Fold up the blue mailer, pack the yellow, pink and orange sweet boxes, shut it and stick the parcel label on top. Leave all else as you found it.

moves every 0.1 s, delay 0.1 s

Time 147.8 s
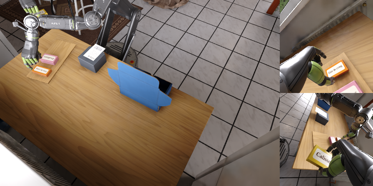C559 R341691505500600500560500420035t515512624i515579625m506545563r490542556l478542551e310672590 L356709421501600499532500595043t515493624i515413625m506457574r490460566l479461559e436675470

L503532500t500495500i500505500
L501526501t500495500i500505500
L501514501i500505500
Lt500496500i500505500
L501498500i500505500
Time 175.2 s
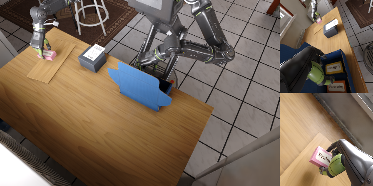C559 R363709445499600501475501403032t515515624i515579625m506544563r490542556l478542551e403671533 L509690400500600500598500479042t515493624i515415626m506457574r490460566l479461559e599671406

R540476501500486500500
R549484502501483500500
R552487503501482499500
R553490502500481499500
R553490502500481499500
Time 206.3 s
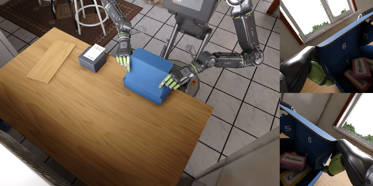C559 R487698406512584447490448415016t515526623i516571625m506543572r490540563l479539557e454673521 L533697379448584484568552551050t517498624i515409625m507457574r490460566l479461560e646689417

R502506501t501502501i500498500m500500497 Lt498498500
Rt501500501i500500501m500500497r500501498l500501498 Lt498498500i501502500
Rt501499501i499501501 Lt498497500
R501503499502500501500t501498500i499502500r500501500l500501500
R499500498506500498500t501498500m500500502r500500502l500500502 L498499499504500496500
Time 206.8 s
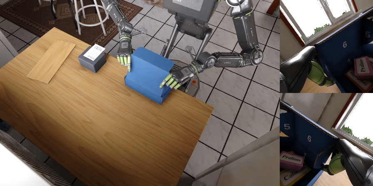C559 R487700406510583445491446416016t514526624i515571625m506543567r490541560l479540554e455676524 L534698379447583481567555550050t515498624i515409625m507457574r490460566l479461560e647691420

R495497496510501495500t501498500m500500503 L498496494509500492500
R488494496513501493500t501493500i500505500m500500503r500500503l500499502 L501493488512500490500t500497500
R482493499515500492500m500500502l500499502 L506492483513500490500
R476493505512500493500t501494500m500500502 L514492481511501492500
R474495512507500495500t501496500i500502500m500500504r500500502l500500502 L522494481507501495500t501501500
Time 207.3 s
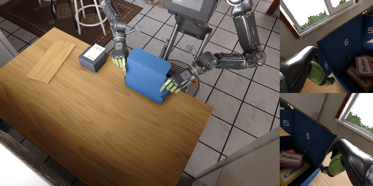C559 R481698406520591463485465407026t514519624i515576625m506543571r490541563l478539557e450666519 L536696374459591498574535558047t514495624i515410625m506457574r490460566l479461560e644684411

R473497517503500498500 L526496482503500498500i500499500
R475497517r500500502l500500502 L526497485
R484498510 L516498491
R494500503 L506499496
hold
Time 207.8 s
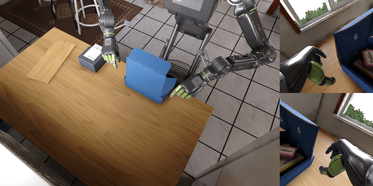C559 R470697412523591467485470406029t515516624i515577625m506543575r490541566l478539560e447658526 L546695367461592503575530560048t515496624i515409625m506457574r490460566l479461560e651676409

hold
hold
hold
R502498502 L500499502
L500499502
hold
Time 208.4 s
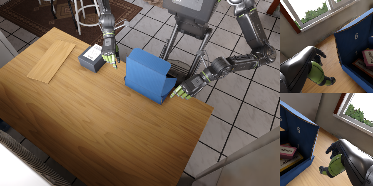C559 R470697412523592467485470406029t515516624i515577625m506543575r490541566l478539560e447658526 L546695366461592502575530560048t515496624i515409625m507457574r490460566l479461560e651676409

L501499501
R501499501
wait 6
Re502506500
Re505515500
Re507520500
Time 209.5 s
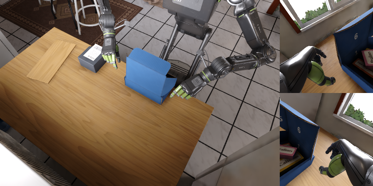C559 R470697412523592467485470406029t515516624i515577625m506543575r490541566l478539560e447659526 L546695366461592503575530560048t515496624i515409625m507457574r490460566l479461560e651676409

Re508521499
Re509521499
Re510522498
R500498501e512523497
Re510518497
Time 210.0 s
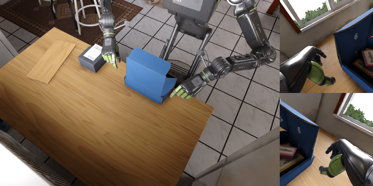C559 R470697413523592467484470406029t515516624i515577625m506543575r490541566l478539560e452670526 L546695366461592503575530560048t515496624i515409625m507457574r490460566l479461560e651676409

hold
hold
hold
hold
hold
R503499509498496502500 L506500505497505500500
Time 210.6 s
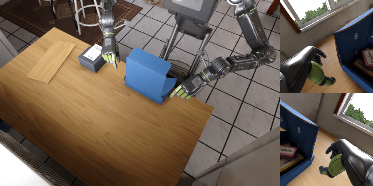C559 R470697413523592467484470406029t515516624i515577625m506543575r490541566l478539560e454674526 L546695366461592503575530560048t515496624i515409625m507457574r490460566l479461560e651676409

R506500518496492505500 L511500510495510501500
R508500525495489507500 L515500514493514502500
R509500528494486508500 L517501516492516503500
R509501529494486508500 L517502516491516503500
R510502528494486508500 L517502516491516503500
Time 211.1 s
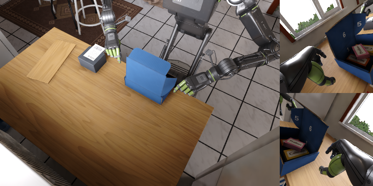C559 R473698423519591463506462408029t515516624i515577625m506543575r490541566l478539560e453669536 L553696372459591501585537538048t515496624i515409625m507457574r490460566l479461560e660672412

R516503525494485506500 L515502518492517503500
R523504521494484504500 L512503522493517503500
R531506517493484503500 L506506530494517504500
R536507514493484501500 L500508537496517505500
R539509512494484500500 L496509542497518506500e502511510
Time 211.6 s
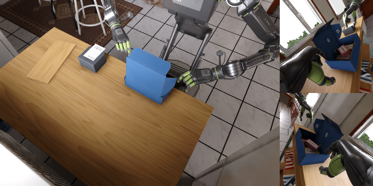C559 R485700435522588458534453419029t515516624i515577625m506543575r490541566l478539560e453663547 L558699385454589502589546505048t515496624i515409625m506457574r490460566l479461560e668669417

R539509510494484500500 L494509542497517506500
R537511501495487500500 L487511539498514505500
R533514491497492500500 L480514533499511504500
R528516484 L474516524499506502500
R523514480 L471516515
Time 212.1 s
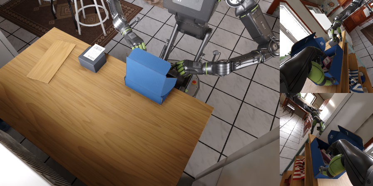C559 R505707435532585457551447432029t515516624i515577625m506543575r490541566l478539560e457674544 L551705406448584512582554481048t515496624i515409625m507457574r490460566l479461560e665678421

R512509480 L475511504
R501504482 L481504495
R494500485499499500500 L487500491
R492499487 L491499489500499500500
R490499487500499500500t499500501 L492499489500498500500
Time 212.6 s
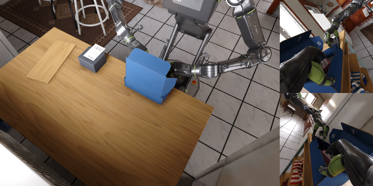C559 R507711424532584457551446433030t516516624i515577625m506543575r490541566l478539560e461683532 L539710404448585511582553481048t516496624i515409625m507457574r490460566l479461560e653686418

R491499488500498500500 L492499489t499501500
R490498488 L492499489500498500500
R490499487500499500500 L492499489
R490499487500499501500 L492499489
R492499489500499501500 L493499490500499501500
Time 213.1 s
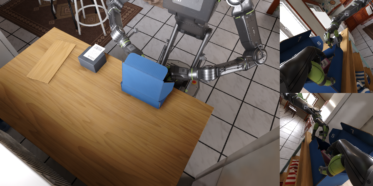C559 R503711418534585459553447434029t516516625i515577625m506543575r490541566l478539560e461684527 L535710398448585510583553484049t515497624i515409625m507457574r490460566l479461560e649687417

R495499493500499500500t498500499 L495499495
L499499499499499500500
Lt499500501
Rt500501500
R500499501 Lt499500500
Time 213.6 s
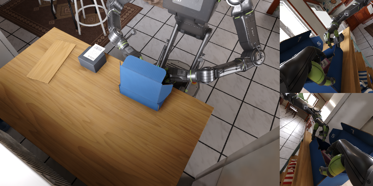C559 R501711415534585459553447434030t514516624i515577625m506543575r490541566l478539560e462685523 L534710396447584509583554484049t515497625i515409625m507457574r490460566l479461560e646687416

R500499501 Lt499500500
R499499501t501500500 L500499500
L500499499
hold
R500499500
Lt499499499
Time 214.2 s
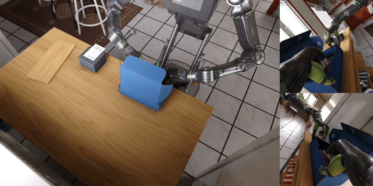C559 R500711415534585459553447434029t515516624i515577625m506543575r490541566l478539560e461685523 L533710396447584509583554484049t515497625i515409625m506457574r490460566l479461560e646687416

hold
hold
R496492511 L512492502
R490484520500502501500 L523484501501499500500
R478478520502505500500e485478521 L528479490502495498500e525480497
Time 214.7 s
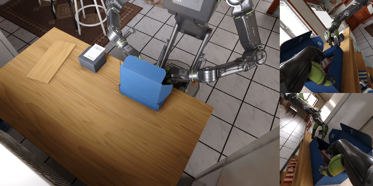C559 R499709418533585459553447434029t516516624i515577625m506543575r490541566l478539560e461684525 L537708396447584509583554485048t515496624i515409625m507457574r490460566l479461560e648686416

R467476513504507499500 L527476477503492496500e521476492
R460475504506508498500 L523475467505492495500t501501500e513478490
R459476497508509496500 L518476463508492496500e504481488
R459476492509509493500 L513476460510492496500e496484486
R460477487510508492500 L508476459511491495500
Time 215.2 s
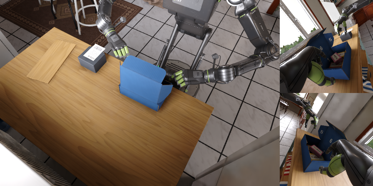C559 R479696421531587463541453422029t516516624i515577625m506543575r490541566l478539560e454672531 L549696381452587511588548502049t515497624i515409625m507457574r490460566l479461560e657676412

R463477481509508491500 L501477459512492496500
R467479475508508491500 L494480459512493497500
R474482467507506491500 L484482461512493498500
R480485462506505492500 L476484464510494498500
R485488466505505494500 L477487471508496499500i499499500
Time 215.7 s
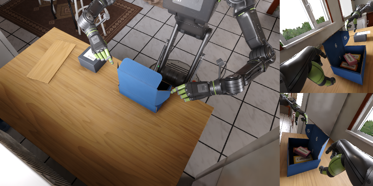C559 R462686408543586472522460411029t516516624i515577625m506543575r490541566l478539560e451668516 L546685359455586524588540525048t515497624i515411625m506457574r490460566l479461560e645670402

R489490475504504495500 L482490479506497500500
R496493488 L491494490
R500496497 L498497498500499500500
hold
hold
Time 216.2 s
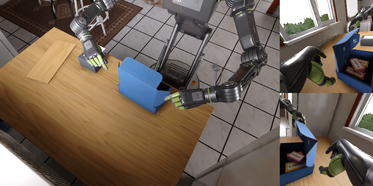C559 R458683398547585475516464408029t516516624i515577625m506543575r490541566l478539560e453665502 L539682351454584529588537531049t515497624i515410625m506457574r490460566l479461560e632667397

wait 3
R501499501
hold
R501499501
hold
hold
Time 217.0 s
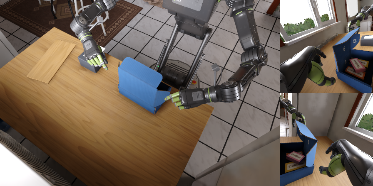C559 R458683398546585474515464408029t516516624i515577625m506543575r490541566l478539560e453665502 L539682351454584528587538531049t515497624i515410625m507457574r490460566l479461560e632667397

hold
R501499501
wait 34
L500499501t500497500i501501500
R501499500501502500500 L498498499500500499500t500486500i501512500
R502498499502503500500 L495498498501499498500i500512500
R502498498503505500500 L492498496501499497500t500489500i500511500
R502498498503506500500 L491498495501500496500t500492499i500507499m500500499l500500499
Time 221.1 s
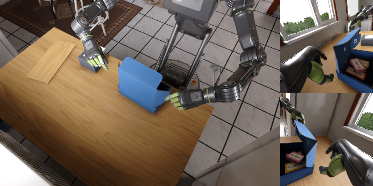C559 R459683398546585475513466407029t516516624i515577625m506543575r490541566l478539560e453665502 L538682350455585529588535532031t515485624i515421625m507457574r490460566l479461560e631667396

R502498498504506499500 L490497494502500496500t500499500i500503500m499500500l501500500
R501498498505507499500 L489498494502499496500t500493499i501511498m500500499r500500499l500500499
R502498497504507500500 L490498494502499497500t501481496i502522495m500500497r500500497l500500497
R502498498503506500500 L492498495501499497500t500502501i500497501m500500501r500500501l500500501
R502498499503504500500 L494498497501500497500i499489502l500500501
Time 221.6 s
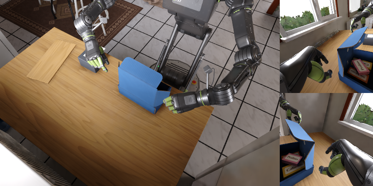C559 R459683396543587475501473404029t516516624i515577625m506543575r490541566l478539560e452663503 L532681346461586532590528534007t516470622i516440622m506457572r490460564l479461558e622662393

R502498499502503500500 L496498498m500500502
L498498499500500499500
L500499500
hold
hold
hold
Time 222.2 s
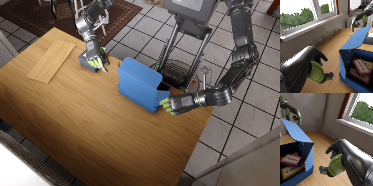C559 R460682395542587476497475403029t516516624i515577625m506543575r490541566l478539560e451662503 L531681345463587532591525534026t515482625i515425625m506457575r490460566l478461559e618660392

hold
R501499502
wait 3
R508498497503503499500e499494495 L495499506502496498500t500502500i500497500
R515499493506507498500 L490499512503492495500
R518499491507509498500 L488500515504490494500
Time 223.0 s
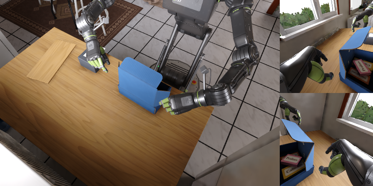C559 R462682394543588477494478403029t516516624i515577625m506543575r490541566l478539560e451661502 L529681347464587533590523538028t515483625i515423625m506457575r490460566l478461559e619660392

R520499493507510498500 L489500517504490495500
R521499497505510499500 L491500519503490497500e509500500
R521500501503510499500 L494500520502490498500
R521501502501507498500 L495500521502493500500
R521502501499504498500 L494501521502497501500
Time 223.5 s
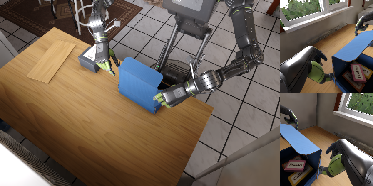C559 R471683392541588478477487404029t515516624i515577625m506543575r490541566l478539560e451659501 L524682355465588531583514554029t515484625i515422625m506457575r490460566l478461559e623661393

R520505503498502501500 L497504520499498502500
R518507508497501504500 L502506519495499502500
R516508513495501507500 L507508518492499502500
R514510515494501508500t501500501 L510510517490499503500t502501499
R512512515493501509500 L511513516489499504500
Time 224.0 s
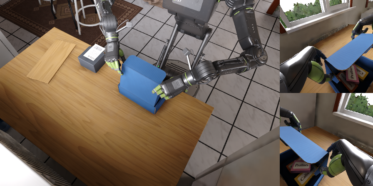C559 R481686395535589471474479406029t514516624i515577625m506543575r490541566l478539560e451663506 L524685365460589523580521556030t514484625i515422625m506457575r490460566l478461559e633665396

R511514514492501510500t502500501 L510515515488499505500
R510516514491501510500t502500500 L509515514488499506500t502500500
R510517514491501510500 L509516513488499506500t502500501i500501500
R509517513490501511500i501498501 L509517513487499506500t501499501
R508517511490501511500t502501500 L508516511486499506500t500494500i500506500m500500499r500500499
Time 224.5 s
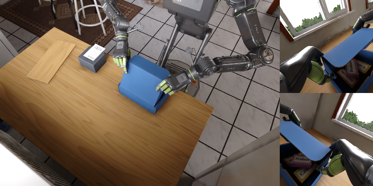C559 R485693401519589458477462410031t515515625i515579625m506543575r490541566l478539560e453670514 L529693371452588504577539551031t515485624i515421625m506457575r490460566l478461559e642671402

R506515509491502510500 L507514509487498505500t501489499i501510499m500500497r500500497l501500497
R505512507493502509500i500496500 L505512507489498504500t501488499i501512499
R502507504496501505500 L503507503t501494499i500507499m500500497r500500497
Ri500497499 Li500506500m500500497r500500497l500500498
Lt501500500i500503500m500500497r500500497l500500498
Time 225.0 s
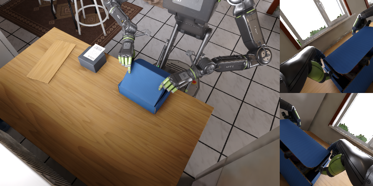C559 R488700405504583445483446417031t515515625i515578626m506543575r490541566l478539560e458680522 L531699375445583486572555542020t514477624i515426625m506457571r490460563l479461556e648680410

Rt501502499 Lt501501501i500502500m500500497r500499498l500499498
Lt501502501i500501500m500500499l500499500
R501499501 Lm500500501r499499501
Rt501502500 Lt501502500i500500499m500500502l500500502
Lm500500502r500500502l500501502
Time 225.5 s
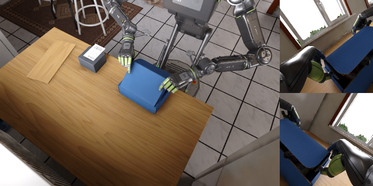C559 R487700405504583445483446417030t515515624i515577625m506543575r490541566l478539560e458680522 L531699375446583486572555543022t514479624i515426626m506457568r490459561l479460555e648680410

Rt501502500 Lm500500502
Lm500500502r500500502l501501501
Rt501500500i500501500 Lt501501500i500500501l501500501
R495498503503498500500 L501498502499502497500t501502500m500500501r500500501
R488497508507495500500i500501500 L501497502498505493500t501504500i500498500m500500502r500500501l500500502
R483494514511492500500t501499500 L502495502497507490500t501505500i500497500m500500502r500500502
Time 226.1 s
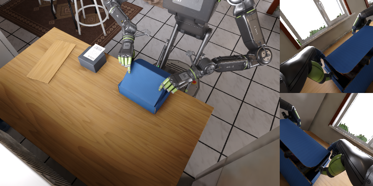C559 R487700406505584446484448416030t515515624i515579625m506543575r490541566l478539560e457679522 L531699375447584486574553542026t514481624i515424625m506457572r490459564l479461557e648679409

R484492520513490500500t500499500i500501500 L503495502497508488500t501504500m500500502
R492489529513489502500t499499500 L503494502497509487500i500498500l500500501
R503487536513489505500 L503494502498510486500e492473482
R514487538511488506500t499499500e491469516 L502493502498510486500i501501500
R521488537508486504500 L500493501498509486500
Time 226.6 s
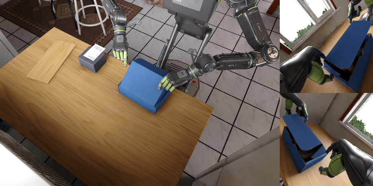C559 R482695421508595470504469405032t515514624i515580625m506543575r490541566l478539560e446655530 L533697375467594489590534525033t515486624i514418625m506457574r490459566l479461560e645664399

R528491530502484502500 L498493501498509486500i501503500
R534495520496484500500 L498494501498509486500i501503500
R540499505493490501500 L497494502499509486500i501504500
R545501489492498504500 L497494503499509485500
R546502477491505506500 L496494503498508485500
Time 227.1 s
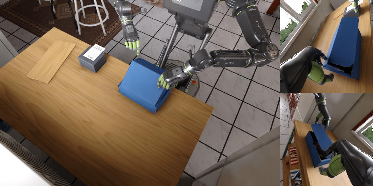C559 R497693431511595470526469409032t515514624i515580625m506543575r490541566l478539560e446653533 L533695375489599489599513510033t515486624i515420625m506457574r490459566l479461560e636658394

R544501471491510507500 L494495505497506485500
R538499473491511507500 L494495506498504486500
R530499479493509506500 L495496506498504488500
R519500488495505504500 L497497505499503493500
R508499496
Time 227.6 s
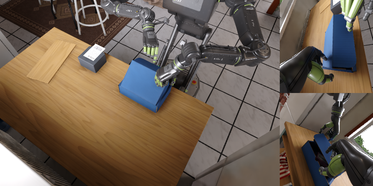C559 R518693417495590456518458411032t515514624i515580625m506543575r490541566l478539560e457677508 L531692377513598486599487500032t515486624i515422625m506457574r490459566l479461560e622652390

Li500499500
R500499501500500500500
hold
R501501498498502502500 L501500502
R501503496495505505500 L501500503500499500500i501499500
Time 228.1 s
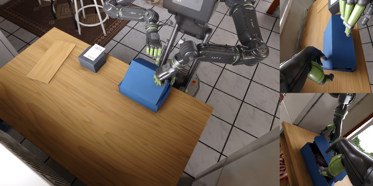C559 R520694415491588454516455412032t515514624i515580625m506543575r490541566l478539560e460680505 L531692377515598486599485499032t515486624i515421625m506457574r490459566l479461560e621651390

R501507495494505505500e509511496 L502501504500498500500
R499509494495504504500 L502501505
R498512493 L502501505500499499500
R496513493499501501500 L501501505500499499500i501500501
R495515493 L501501505500499499500
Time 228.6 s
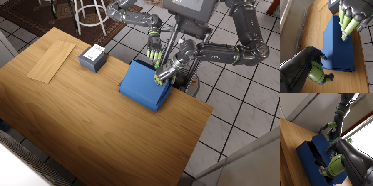C559 R519698412484584449514451414032t515514624i515579625m506543575r490541566l478539560e463684504 L532693379516598486599484501033t515486624i515419625m506457574r490459566l479461560e622652390

R495515494 L501501505500499500500
R495515494i499502500 L501501504500499500500
R495515494 L502500503i501501500
R496512496 L502501503500499500500
R499507499i499503501 L502504503
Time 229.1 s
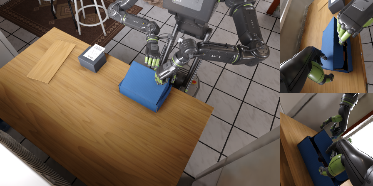C559 R517706409483584449515450414032t515514624i515578625m506543575r490541566l478539560e465686506 L532693381516598486599484503033t515486624i515419626m506457574r490459566l479461560e622652390

R500503501 L502506504i500502499
R500502501 L502506504
R500501501i499504500 L503507504
R501501502i499505500 L503508504i501502500
R501500502 L503508504
